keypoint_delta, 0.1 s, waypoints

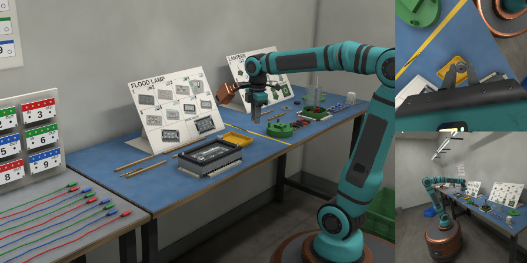R 239 618 1761, 1 100 1, 32 1 -95, 24. Base. Camera 730, 0 36 93, 100 -1 0

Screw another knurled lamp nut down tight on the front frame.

R478491459497500470500500528 B500500501
